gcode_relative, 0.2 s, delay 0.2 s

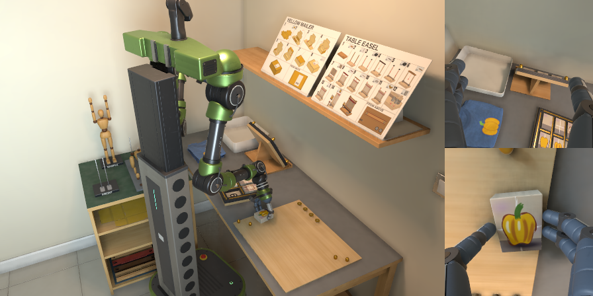R 270 -264 41, 0 -1 -100, 13 99 -1, 59, tips 0 -38 146, 12 38 147, -12 38 147. L 474 323 516, 82 -18 -55, -14 -98 11, 126, tips 0 75 145, 12 -74 147, -12 -74 147. Base. Camera -790 -1274 1268, 54 67 -50, 77 -64 -3

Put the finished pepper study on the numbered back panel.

T1 G91 G1 X0.0 Y0.0 Z0.0 A0.0 B0.0 C0.0 S37.6
T1 M100 (thumb) 0.0 2.9 -1.0
T1 M100 (index) 0.0 -1.9 0.0
T1 M100 (middle) 0.0 -1.8 0.0
